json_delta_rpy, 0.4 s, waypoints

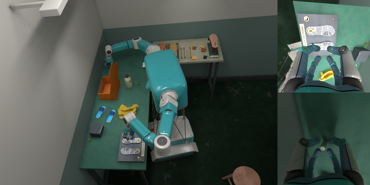R 480 -604 37, 23 -5 -97, -50 85 -15, 29, tips 0 -22 123, 21 0 123, 0 21 123, -22 0 123. L 358 344 189, 19 4 -98, 83 53 18, 28, tips 0 21 123, 21 0 123, 0 -20 123, -20 0 123. Base. Camera 207 1134 1598, 1 -64 -77, -98 15 -14

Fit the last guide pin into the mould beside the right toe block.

{"right": {"position": {"x": 0.0, "y": 0.0, "z": 4.0}, "rotation": {"roll": 2.5, "pitch": 10.9, "yaw": 0.3}, "grip": 0.24, "thumb": {"thumb_x": 0.0, "thumb_y": -0.9, "thumb_z": 0.2}, "index": {"index_x": 0.6, "index_y": 0.0, "index_z": -0.5}, "middle": {"middle_x": 0.0, "middle_y": 1.1, "middle_z": 0.0}, "ring": {"ring_x": -1.2, "ring_y": 0.0, "ring_z": 0.0}}, "left": {"position": {"x": -0.6, "y": 0.3, "z": 0.0}, "rotation": {"roll": -0.3, "pitch": 0.4, "yaw": 0.0}, "thumb": {"thumb_x": 0.0, "thumb_y": 0.1, "thumb_z": 0.0}, "index": {"index_x": 0.2, "index_y": 0.0, "index_z": -0.8}, "middle": {"middle_x": 0.0, "middle_y": -0.3, "middle_z": 0.1}, "ring": {"ring_x": -0.3, "ring_y": 0.0, "ring_z": 0.1}}, "base": {"forward": 0.2, "left": 0.0, "turn_left": 0.0}}
